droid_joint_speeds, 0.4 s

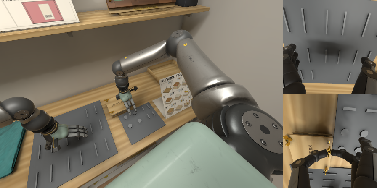R joints 99 33 -120 97 -64 5 -31, 539 -196 88, 0 0 -100, -100 -8 0, 6, tips 0 -14 129, 23 82 143, 0 9 131, -23 82 143. L joints 100 36 -117 108 -68 1 64, 491 184 106, 0 1 -100, 12 99 1, 126, tips 0 92 134, 23 -90 136, 0 -90 136, -23 -90 137. Torso joints 771. Base. Head -34 49. Camera 121 -44 695, 54 -37 -75, -56 -83 0

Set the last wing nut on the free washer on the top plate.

[-0.01, -0.01, -0.03, -0.04, 0.02, 0.01, -0.11, 1.00, 0.000, 0.000, 0.000, 0.000, 0.000, 0.000, 0.000, 0.000, 0.000, 0.000, 0.000, 0.000, 0.00, 0.00, 0.00, 0.00, 0.00, 0.00, 0.00, 0.00, 0.000, 0.000, 0.000, 0.000, 0.000, 0.000, 0.000, 0.000, 0.000, 0.000, 0.000, 0.000, 0.000, 0.000, 0.000, 0.000, 0.00, 0.00]
